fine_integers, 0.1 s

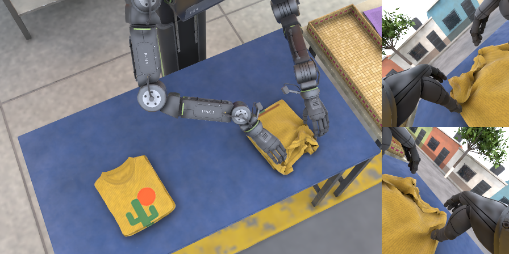R 593 -37 836, 31 13 -94, 91 25 34, 62, tips 15 4 105, 18 78 106, 4 78 106, -11 79 102, -23 78 90. L 588 129 835, 32 -11 -94, -92 21 -34, 64, tips 17 -2 106, 18 -77 106, 3 -79 106, -11 -78 102, -24 -79 90. Base. Camera 975 -553 2268, -39 20 -90, 53 85 -4
59269,-3694,83602,17653,23447,4433,6174,1458,365,10478,1766,7801,10578,363,7796,10580,-1055,7856,10217,-2343,7839,9027,58849,12851,83487,-18163,22890,-4333,6410,1714,-160,10556,1770,-7739,10552,350,-7921,10565,-1064,-7844,10200,-2414,-7933,8981,0,0,0

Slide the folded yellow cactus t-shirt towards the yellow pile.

59486,-3485,85824,17783,23867,3739,6146,1288,240,10462,1769,7683,10506,361,7615,10556,-1068,7741,10216,-2368,7817,9056,59190,12690,85853,-18480,23270,-3620,6515,1308,158,10455,1783,-7676,10553,349,-7609,10557,-1066,-7767,10207,-2335,-7875,8999,-19,2,1
